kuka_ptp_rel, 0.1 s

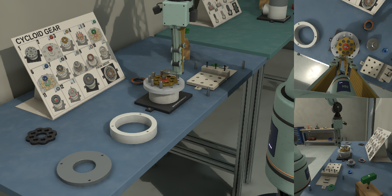R joints -1 13 138 -1 30 11, 488 6 139, 0 -1 -100, -14 -99 1, 10. Torso joints 31. Base. Camera 363 1304 653, 16 -88 -44, -98 -17 -2

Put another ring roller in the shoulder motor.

PTP_REL {A1 -0.01, A2 0.64, A3 0.26, A4 0.00, A5 -0.86, A6 0.02}
GRIP(0.0)
